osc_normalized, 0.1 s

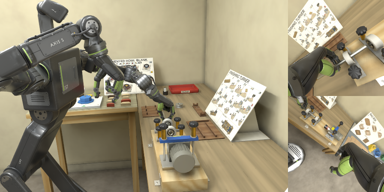R 386 -301 1168, -33 -10 -94, 90 27 -34, 26, tips 15 18 124, 15 75 126, 7 44 74, -10 40 66, -22 39 60. L 526 138 914, -2 2 -100, -96 -27 1, 9, tips 15 -35 124, 24 -59 125, 6 -59 125, -10 -43 56, -22 -41 51. Base. Camera 677 -1043 1407, -21 93 -29, 98 20 -5

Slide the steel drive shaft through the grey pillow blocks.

[0.000, 0.000, 0.000, 0.000, 0.000, 0.000, 0.45, 0.000, 0.000, 0.000, 0.000, 0.000, 0.000, 0.000, 0.000, 0.000, 0.000, 0.000, 0.000, 0.000, 0.000, 0.000, 0.003, -0.017, -0.001, 0.000, 0.000, 0.000, 1.00, 0.000, 0.000, 0.000, 0.000, 0.000, 0.000, 0.000, 0.000, 0.000, 0.000, 0.000, 0.000, 0.000, 0.000, 0.000, 0.000, 0.000, 0.000]
